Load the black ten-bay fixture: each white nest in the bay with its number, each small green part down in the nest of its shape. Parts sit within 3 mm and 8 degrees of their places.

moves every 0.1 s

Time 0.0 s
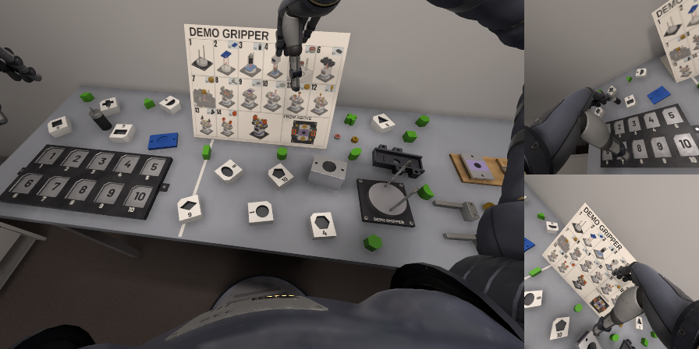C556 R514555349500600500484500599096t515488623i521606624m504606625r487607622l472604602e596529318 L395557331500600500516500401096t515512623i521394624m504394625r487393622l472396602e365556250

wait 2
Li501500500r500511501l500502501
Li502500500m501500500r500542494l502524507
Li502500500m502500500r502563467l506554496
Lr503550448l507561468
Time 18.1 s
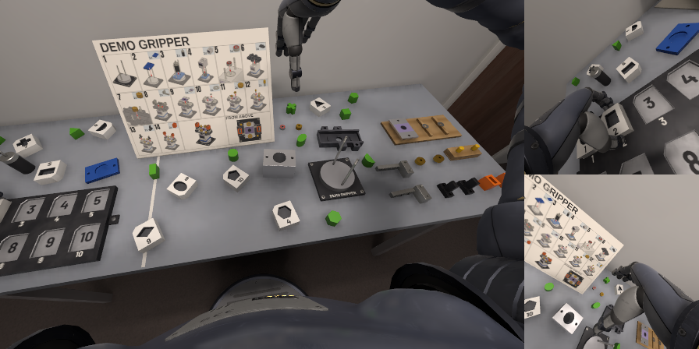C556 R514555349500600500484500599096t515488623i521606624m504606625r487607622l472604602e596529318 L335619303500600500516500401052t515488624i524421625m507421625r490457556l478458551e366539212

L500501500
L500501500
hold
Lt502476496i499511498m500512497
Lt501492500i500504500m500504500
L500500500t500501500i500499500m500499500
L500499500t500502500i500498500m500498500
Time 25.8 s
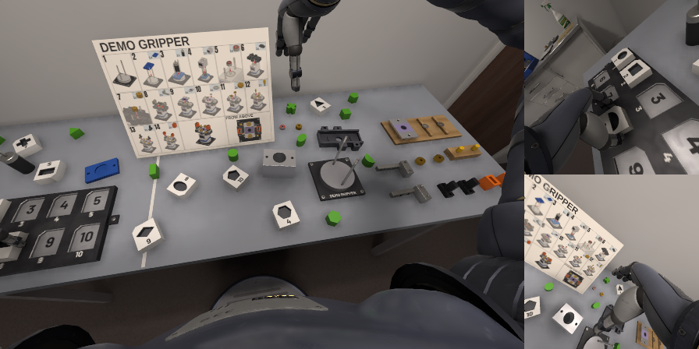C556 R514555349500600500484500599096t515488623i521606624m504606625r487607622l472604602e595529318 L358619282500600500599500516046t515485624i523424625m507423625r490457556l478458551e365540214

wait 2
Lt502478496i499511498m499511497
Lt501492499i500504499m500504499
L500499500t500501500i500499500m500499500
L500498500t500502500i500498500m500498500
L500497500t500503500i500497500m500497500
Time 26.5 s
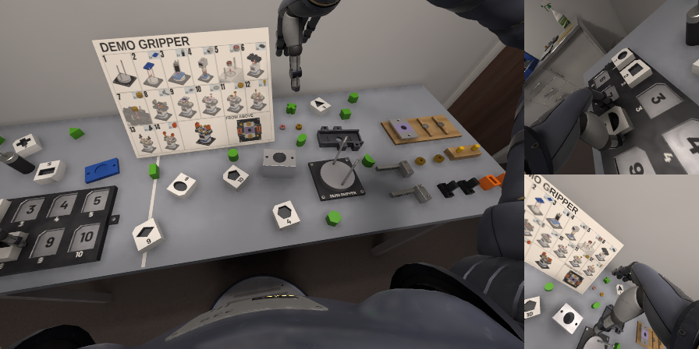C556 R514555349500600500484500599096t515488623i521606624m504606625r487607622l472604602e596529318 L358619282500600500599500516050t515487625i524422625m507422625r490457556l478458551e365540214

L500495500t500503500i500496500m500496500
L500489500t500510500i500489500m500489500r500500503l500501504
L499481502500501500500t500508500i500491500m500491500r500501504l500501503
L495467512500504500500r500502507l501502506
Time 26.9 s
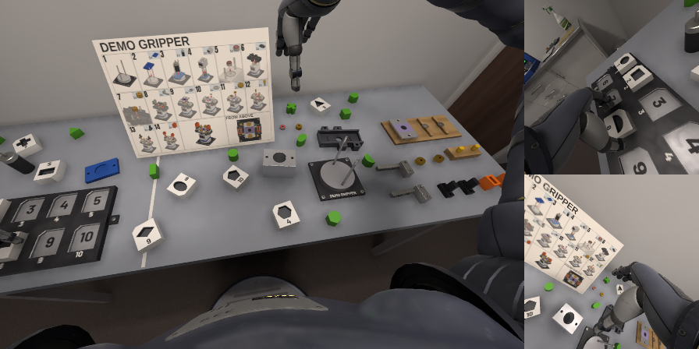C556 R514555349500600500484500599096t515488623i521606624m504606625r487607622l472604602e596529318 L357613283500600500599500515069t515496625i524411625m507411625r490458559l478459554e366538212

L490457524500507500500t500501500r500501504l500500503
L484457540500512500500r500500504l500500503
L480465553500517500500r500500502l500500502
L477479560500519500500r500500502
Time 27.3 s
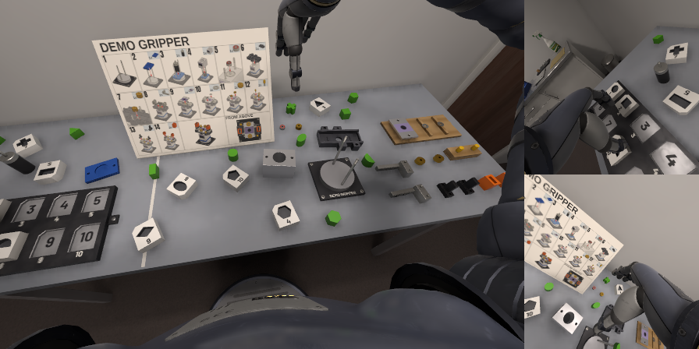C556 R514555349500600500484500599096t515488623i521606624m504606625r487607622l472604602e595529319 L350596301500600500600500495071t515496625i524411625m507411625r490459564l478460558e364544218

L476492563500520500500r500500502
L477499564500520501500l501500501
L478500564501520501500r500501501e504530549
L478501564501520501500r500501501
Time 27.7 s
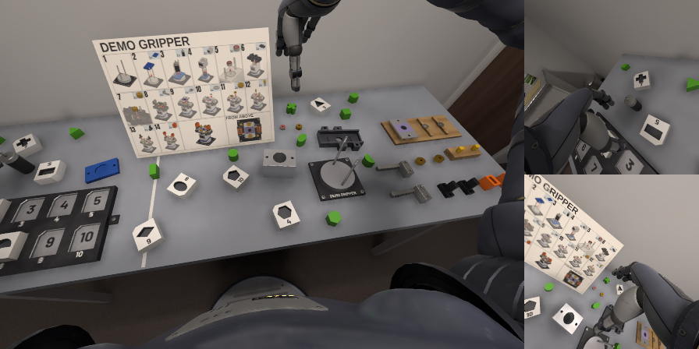C556 R514555349500600500484500599096t515488623i521606624m504606625r487607622l472604602e596529318 L340595328501600499594498466070t515496625i524411625m507411625r490460566l479460559e364561238

L477502565501520501500l500501501
L476512564501520501500
L474521561502520502500
L474528548502517502500
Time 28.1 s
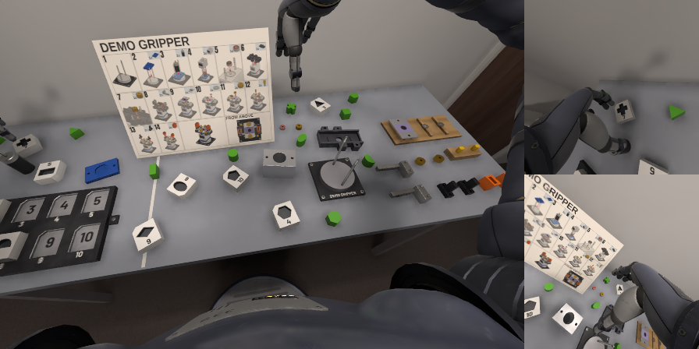C556 R514555349500600500484500599096t515488623i521606624m504606625r487607622l472604602e596529318 L330601354502600499580498440070t515496625i524411625m507411625r490460566l479461560e371567261

L474531534501513502500
L477530521501511502500
L484525503501509502500
L490518490501506501500
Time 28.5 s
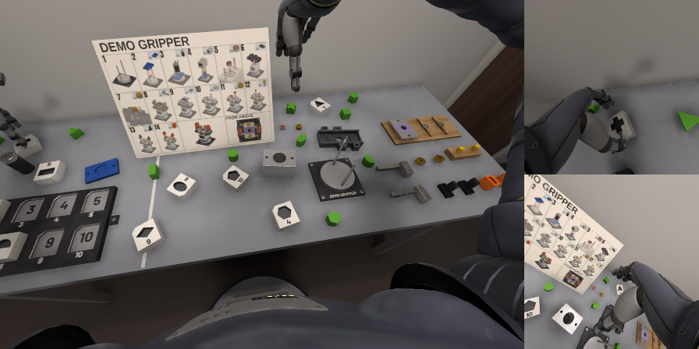C557 R514555349500600500484500599096t515488623i521606624m504606625r487607622l472604602e595529318 L322612360501600499570499429070t515496625i524411625m507411625r490460566l479461560e377568273

L495509490
hold
L500500500
hold
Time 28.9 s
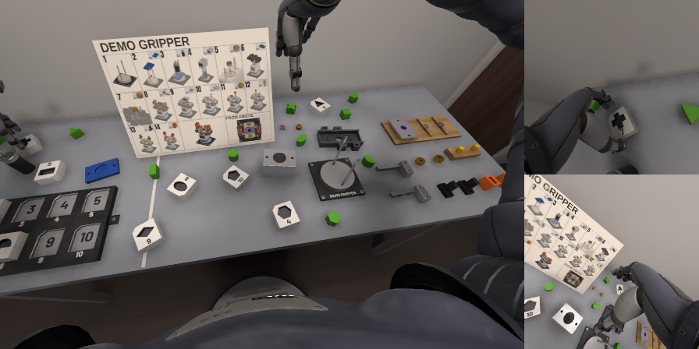C556 R514555349500600500484500599096t515488623i521606624m504606625r487607622l472604602e596529318 L321614359500600500569499428070t515496625i524411625m507411625r490460566l479461560e376570271

L500503500
L499510499
L500517500
L500517501
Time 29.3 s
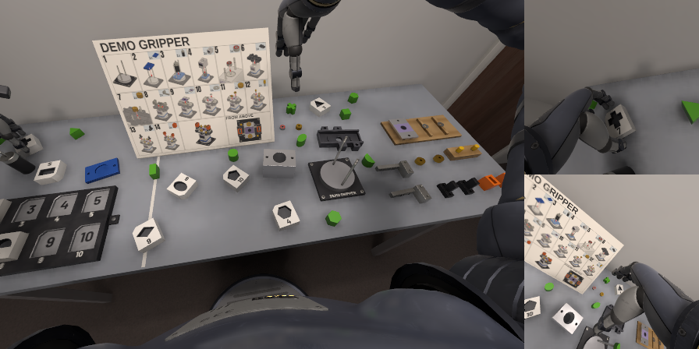C556 R514555349500600500484500599096t515488623i521606624m504606625r487607622l472604602e596529319 L321619359500600500570499428070t515496625i524411625m507411625r490460566l479461560e376571271

L500513500
L500506500
hold
hold
hold
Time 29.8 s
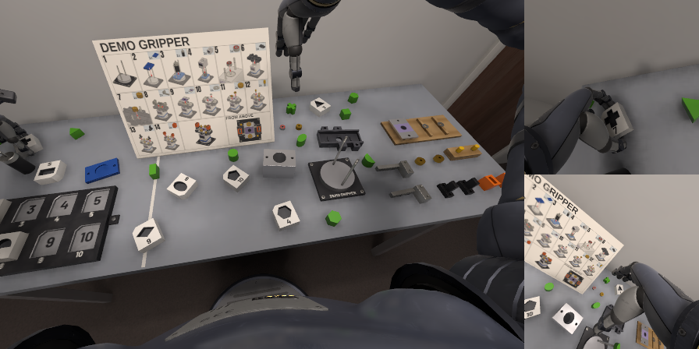C556 R514555349500600500484500599096t515488623i521606624m504606625r487607622l472604602e596529318 L321621359500600500570500428070t515496625i524411625m507411625r490460566l479461560e377572271

L501500500t500495500i500507500m500506500
L500501500t500489500i500513500m500512500
Lt500489500i500512500m500512500
Lt500490500i501500500m500505500
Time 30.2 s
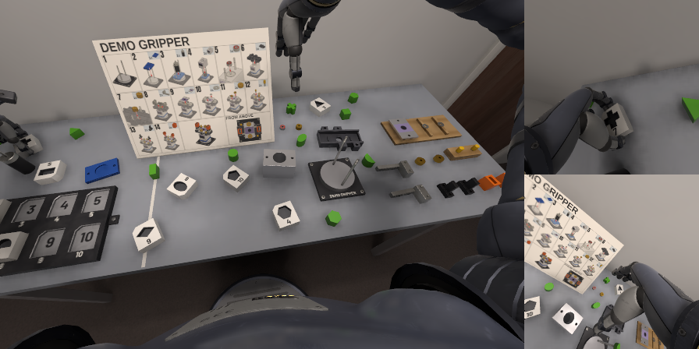C556 R514555349500600500484500599096t515488623i521606624m504606625r487607622l472604602e596529318 L321621359500600500570500428055t515489625i524419625m507419626r490460566l479461560e377573271

Lt500496500i500502500
Lt501484498i499508499m499507498r500500498l500499498
L500499500t502474495i498515498m499514496r500500497l501500497
L500496500t502471494i498516498m499515496l501500497
L501489500t502469493i499518497m500517496r500500497l501499497
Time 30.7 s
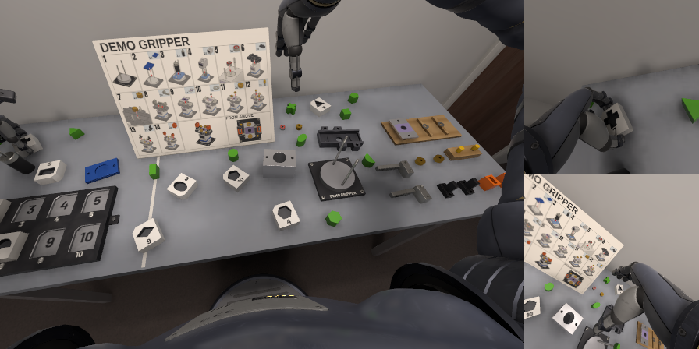C556 R514555349500600500484500599096t515488623i521606624m504606625r487607622l472604602e596529318 L321620359500600500570499428052t515487624i523420625m506420625r490460563l479461557e377572271

L501481499r500500497l501500497
L500468498r500500497l500500498
L501457495500501500500r500500497l500500498
L504451484500504500500e485484476
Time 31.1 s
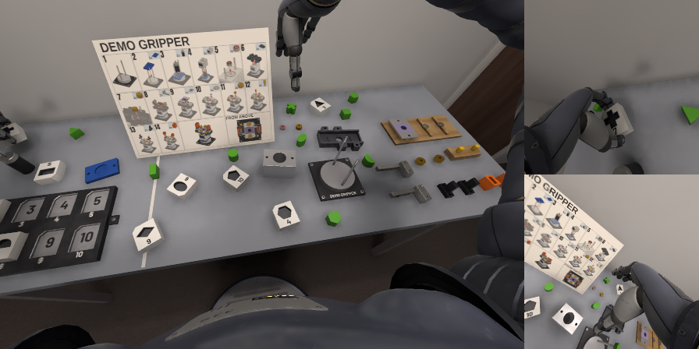C556 R514555349500600500484500599096t515488623i521606624m504606625r487607622l472604602e596529318 L321606357500600500569500427052t515488624i524421625m507421625r491460560l479460554e375569269

L507452471500506500500m499515496r500499497l500499498
L508462454500509500500t502470494i498516497
L511473443500512499500
L513486437500514499500t501471494r499499499l500499499
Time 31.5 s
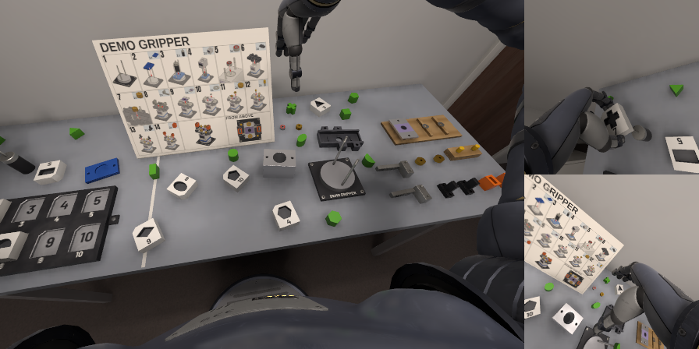C556 R514555349500600500484500599096t515488623i521606624m504606625r487607622l472604602e596529318 L325591337499600500557501418052t515488624i524421625m506421625r491459557l479459552e366563247

L515495436500515499500
L516498436500515499500t501472495i499515498m500514497r499499499l500499499
L516499436499515499500t502472495r500498499e510432432
L515504435499514499500e519440441
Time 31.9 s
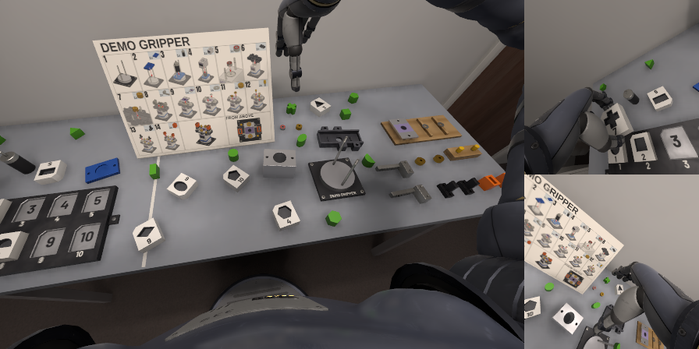C556 R514555349500600500484500599096t515488623i521606624m504606625r487607622l472604602e596529319 L332591310499600500538500408052t515488624i524421625m507421625r490458556l478458551e365541215

L514512435500513498500e523457448
L512526437500513498500
L511538442500513499500
L509544455500510499500
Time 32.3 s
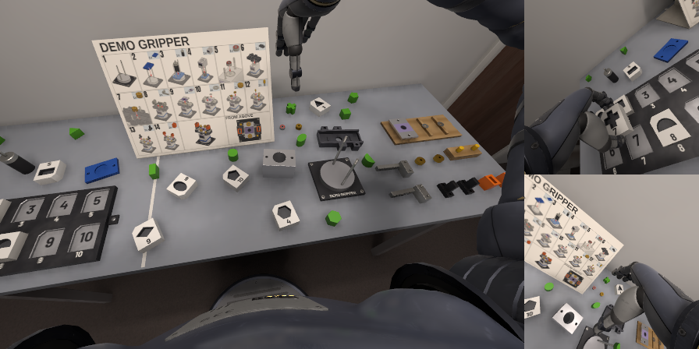C556 R514555349500600500484500599096t515488623i521606624m504606625r487607622l472604602e596529319 L337603285500600500520500402052t515488624i524421625m507421625r490457556l478458551e374529196

L506543470500506499500
L503533484500503500500
L501520494
L501509499499501500500
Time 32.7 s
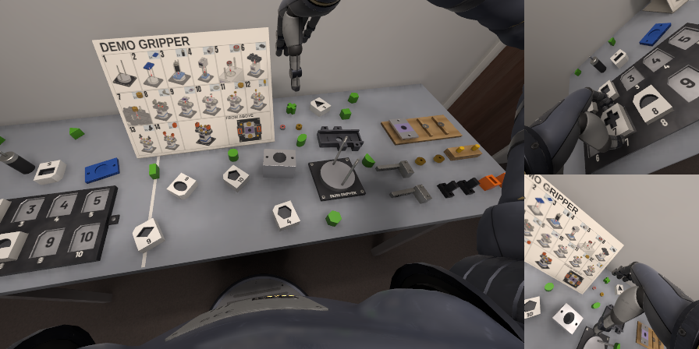C556 R514555349500600500484500599096t515488623i521606624m504606625r487607622l472604602e596529318 L339616279500600500516500401052t515488625i524421625m507421625r490457556l478458551e375532192

hold
hold
hold
Lt503473495
hold
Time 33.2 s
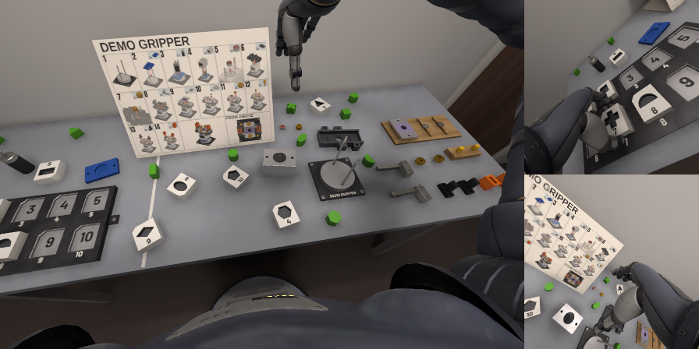C556 R514555349500600500484500599096t515488623i521606624m504606625r487607622l472604602e596529318 L339616279500600500516500401052t515488624i524421625m507421625r490457556l478458551e374532193

L499502501500499500500
L499504501500498500500t502471495
L500506501
L501506500
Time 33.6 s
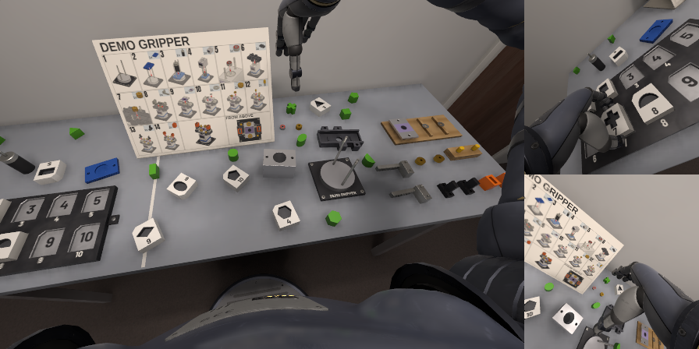C556 R514555349500600500484500599096t515488623i521606624m504606625r487607622l472604602e596529318 L339618279500600500517500402052t516488625i524421625m507421625r490457556l478458551e374533193

L500505500
L500505500
hold
Lt502470494
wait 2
Lt501484498i499508499m500507498
L500500500t500501500i500501500m500501500
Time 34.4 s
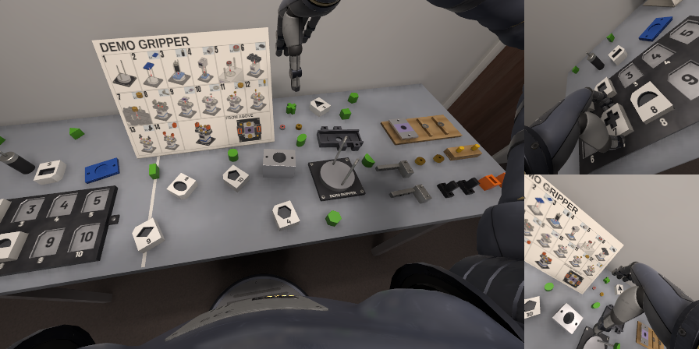C556 R514555349500600500484500599096t515488623i521606624m504606625r487607622l472604602e595529318 L338619279500600500517500402053t515489624i524421625m507421625r490457556l478458551e373533194

L500499500t500502500i500498500m500499500
L500498500t500502500i500497500m500497500
L500497499t500502500i500496500m500496500
L500495500t500506500i500492500m500492500r500501502l500501501
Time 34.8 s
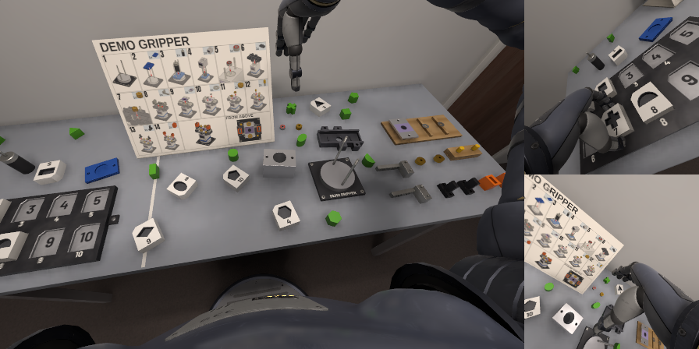C556 R514555349500600500484500599096t515488623i521606624m504606625r487607622l472604602e596529318 L338619279500600500517500402059t515492625i524418625m507418625r490457556l478458551e374533194

L501490500t500505500i500492500m500492500r500503503l501503503
L503483501500501500500t500503500i500495500r500502506l500502505
L511475504500506500500r500501504
L522472508500513500500t500499500l500500502
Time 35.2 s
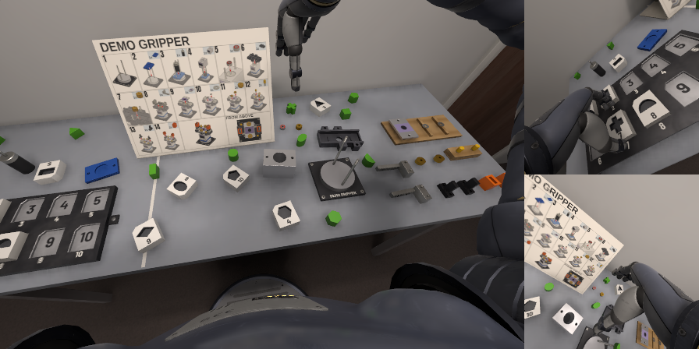C556 R514555349500600500484500599096t515488623i521606624m504606625r487607622l472604602e596529318 L342610280500600500511500401071t515497625i524411625m507411625r490460562l478461556e375531192

L536480514500522500500r500500502l501500502
L549491520500529500500m499500500
L557498523500533499500r500500502
L560500524500535499500r500500502l500500502
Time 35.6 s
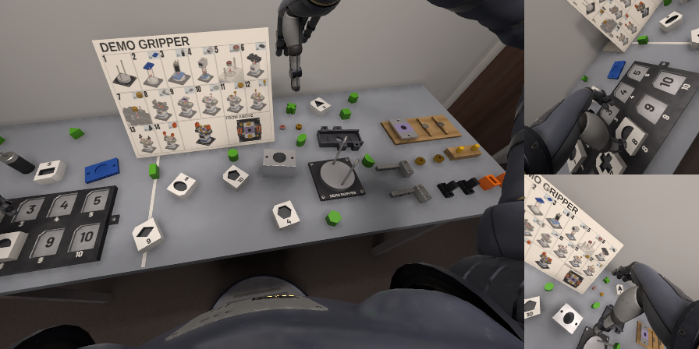C556 R514555349500600500484500599096t515488623i521606624m504606625r487607622l472604602e596529318 L363606289500600500468500405070t515496625i524411625m506410625r490460564l479461557e374535193

L560499524500536499500r500500502
L561500524500536500500r500500502l500500502
L561500524500535500500
L561500524500535499500
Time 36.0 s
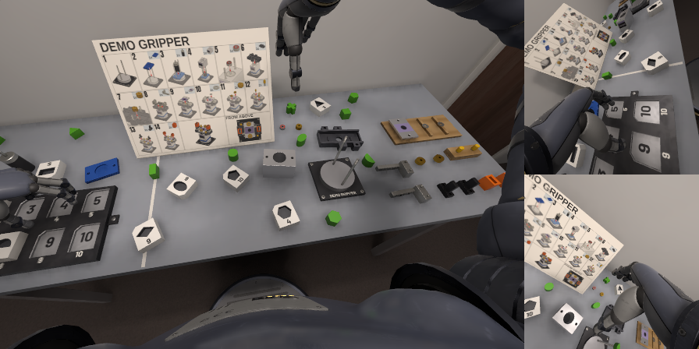C556 R514555349500600500484500599096t515488623i521606624m504606625r487607622l472604602e596529319 L386606298499600500429499430070t515496625i524411625m506410625r490460566l479461559e367542206

L560500523500536499500
L560500523500536499500
L561500524500535500500
L561500524500535500500
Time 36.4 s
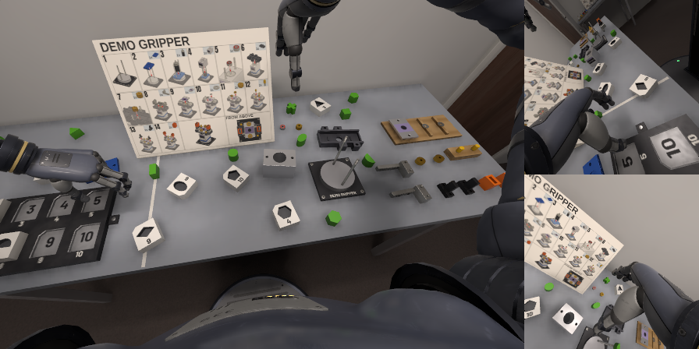C556 R514555349500600500484500599096t515488623i521606624m504606625r487607622l472604602e596529318 L415606309500600500402500482070t515496625i524411625m506410625r490460566l479461560e363554231

L561500524500535500500e512525577
L560501523500535500500e521519579
L556507522500533500500
L550515519500529500500
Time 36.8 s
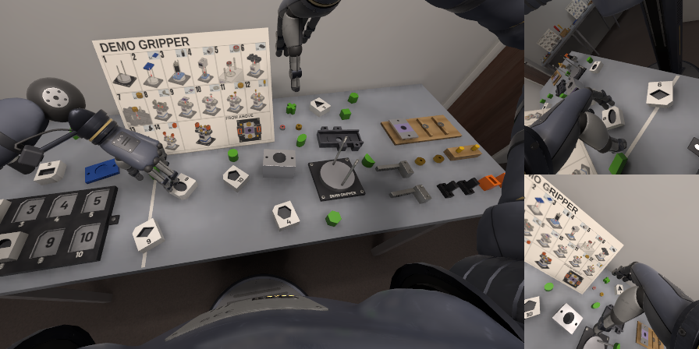C556 R514555349500600500484500599096t515488623i521606624m504606625r487607622l472604602e595529318 L439609319500600500405500532070t515496625i524411625m506410625r490460566l479461560e371564263

L537517513500521499500
L523515508500513499500
L510509503500506500500
hold
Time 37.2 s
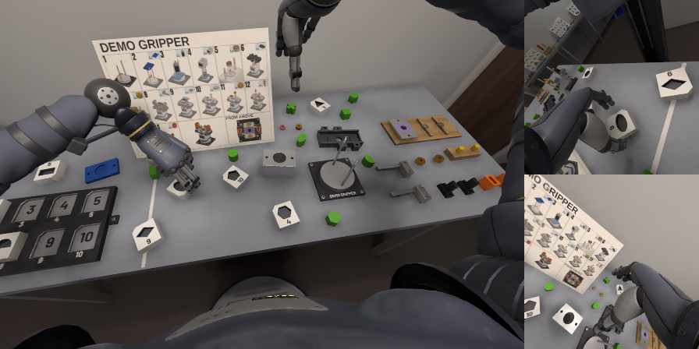C556 R514555349500600500484500599096t515488623i521606624m504606625r487607622l472604602e595529318 L448614322500600499412500548070t515496625i524411625m506410625r490460566l479461560e379569277

hold
hold
L500508500t500497500i500503500m500503500
L500516500t500494500l500500499
L500518500t500498500l501500500
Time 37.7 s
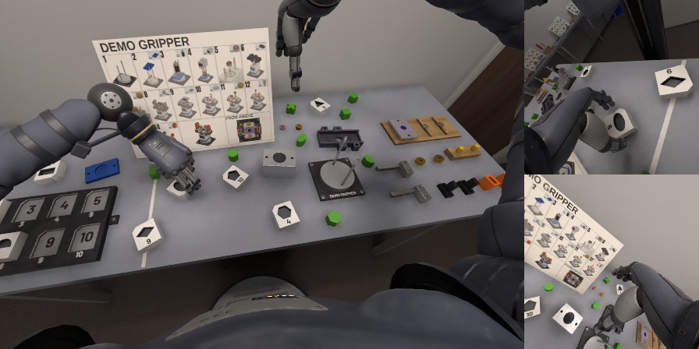C556 R514555349500600500484500599096t515488623i521606624m504606625r487607622l472604602e595529318 L448617322500600500412500548065t515493625i524413625m506413625r490460566l479461560e380571277

L500514500t500492500i499504500m500504500r500500499l500500499
Lt500501500i499500500m500501500r499500500l500500501
L501502499i500499500r500500501
Lr500500501
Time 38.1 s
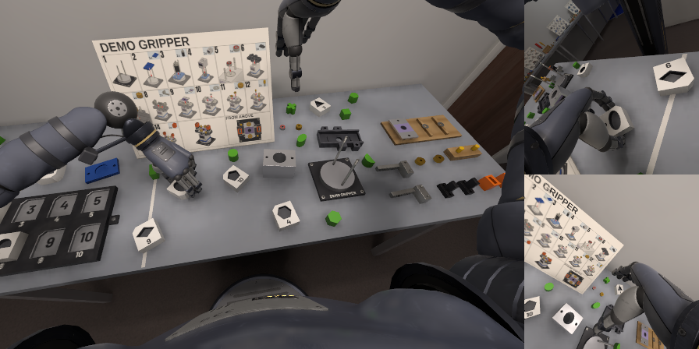C556 R514555349500600500484500599096t515488623i521606624m504606625r487607622l472604602e596529318 L448621322500600500412500548062t515491625i523414625m506415625r490460566l478461560e380572276

hold
L500500500t500496500i500504500m500504500
L500501500t500489500i500512500m500512500
Lt500489500i500512500m500512500
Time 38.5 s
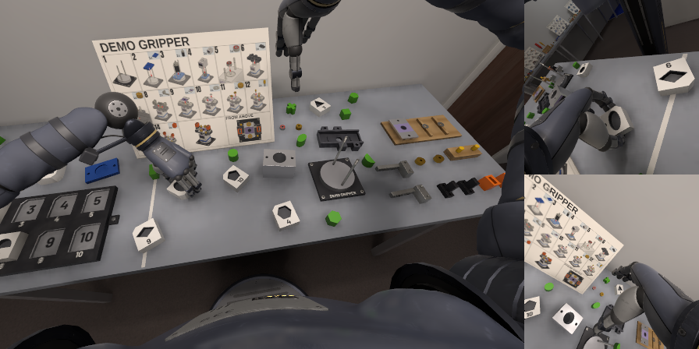C556 R514555349500600500484500599096t515488623i521606624m504606625r487607622l472604602e596529318 L448621322500600500412500548050t515486625i524421626m506422626r490460566l478461560e380572276

Lt500499500i500502500m501500500
Lt500493499i500500499m500501499r500500499l501500499
Lt501481497i499505499m500506498r500500497l501500497
Lt502471493i499513498m499513496
L500499500m500514496r500500497l501500497
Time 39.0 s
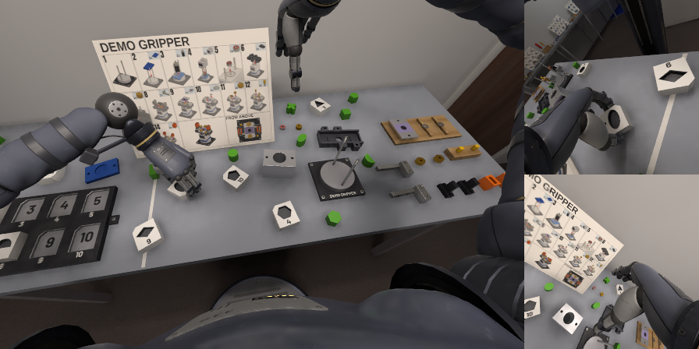C556 R514555349500600500484500599096t515488623i521606624m504606625r487607622l472604602e596529318 L448621322500600500412500548047t515483624i524421625m506421625r490460564l479461557e380572276

L499496500500499500500t502471493i499518497m500518495r500500497l501500497
L495490498500495500500r500500497
L489483496500490500500r500500497l500500498
L479474493501480500500t502470492i498516497m499516496r500500497l500500498
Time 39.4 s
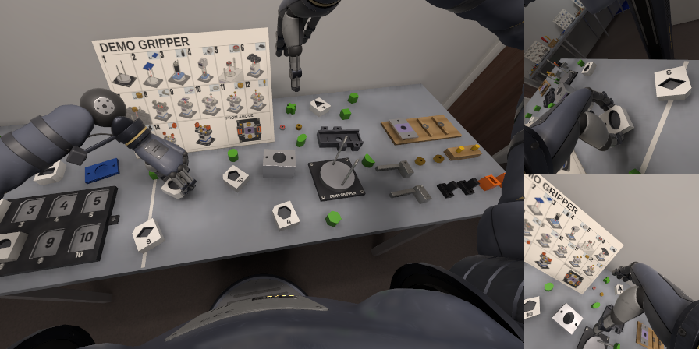C556 R514555349500600500484500599096t515488623i521606624m504606625r487607622l472604602e595529318 L445616321500600500407500538046t515484624i524423625m507423625r490460560l479461554e377571273

L469470489501471500500e471478455
L460478484500464499500r500499497l500499498e469476439
L454489482500460499500e474478430
L450497482499459500500e481476428
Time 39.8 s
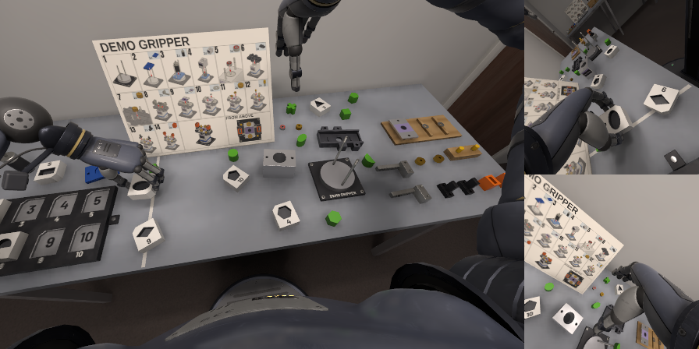C556 R514555349500600500484500599096t515488623i521606624m504606625r487607622l472604602e596529318 L427608315500600500401500484046t515484624i524423625m506423625r490459557l479460552e366561249

L450500482500459500500
L450500482500459500500r499499499l500499499
L450499482500459500500
L450499482500460500500
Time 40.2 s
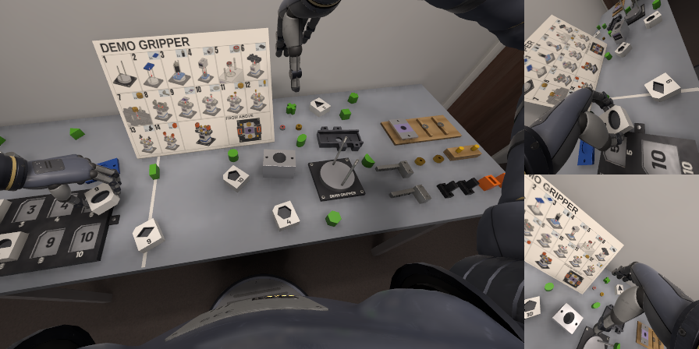C556 R514555349500600500484500599096t515488623i521606624m504606625r487607622l472604602e596529318 L408608308500600500424500436046t515484624i524423625m506423625r490458556l478459551e364549220

L450500482500460500500r500498499
L450500482500459501500e514477457
L450500482500459501500
L450499482500459500500
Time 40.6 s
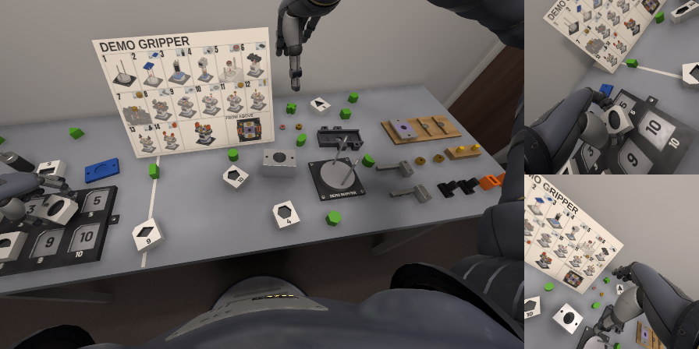C556 R514555349500600500484500599096t515488623i521606624m504606625r487607622l472604602e596529318 L386608300500600500474500403046t515484624i524423625m506423625r490457556l478459551e369538201

L451500482500459500500
L451500482500459500500e510490484
L450500482499459500500e507497487
L449499482499459501500e504501492
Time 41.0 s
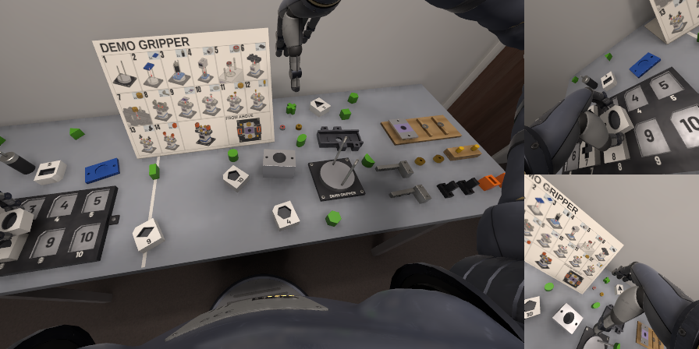C556 R514555349500600500484500599096t515488623i521606624m504606625r487607622l472604602e596529319 L363608291501600500541500409046t515484624i524423625m506423625r490457556l478459551e374533193

L449500482499458501500e501503496
L449500483500458501500e498505501
L449500483500458501500e495507506
L449500483499458501500e492509511
